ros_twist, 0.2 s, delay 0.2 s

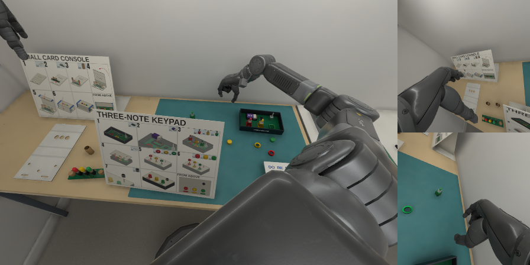R 474 -505 121, 1 0 -100, 95 33 1, 31, tips 15 15 124, 15 78 125, 6 43 74, -10 40 66, -21 39 59. L 603 59 467, 0 0 -100, -100 0 0, 96, tips 15 12 123, 21 -106 124, 4 -106 125, -13 -107 122, -28 -104 102. Base. Head -35 52. Camera 56 -47 643, 50 -35 -80, -57 -82 0

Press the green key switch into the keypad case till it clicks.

right_twist: {linear: {x: 0.106, y: 0.191, z: -0.041}, angular: {x: 0.01, y: 0.03, z: -0.47}}
right_gripper: {position: 0.031}
right_thumb: {thumb_x: 0.000, thumb_y: 0.000, thumb_z: 0.000}
right_index: {index_x: 0.000, index_y: 0.000, index_z: 0.000}
right_middle: {middle_x: 0.000, middle_y: 0.000, middle_z: 0.000}
right_ring: {ring_x: 0.000, ring_y: 0.000, ring_z: 0.000}
right_little: {little_x: 0.000, little_y: 0.000, little_z: 0.000}
left_twist: {linear: {x: -0.002, y: 0.000, z: 0.001}, angular: {x: 0.00, y: 0.00, z: 0.00}}
left_gripper: {position: 0.096}
left_thumb: {thumb_x: 0.000, thumb_y: 0.000, thumb_z: 0.000}
left_index: {index_x: 0.000, index_y: 0.000, index_z: 0.000}
left_middle: {middle_x: 0.000, middle_y: 0.000, middle_z: 0.000}
left_ring: {ring_x: 0.000, ring_y: 0.000, ring_z: 0.000}
left_little: {little_x: 0.000, little_y: 0.000, little_z: 0.000}
cmd_vel: {linear: {x: 0.000, y: 0.000}, angular: {z: 0.00}}
head: {pan: 0.00, tilt: 0.00}
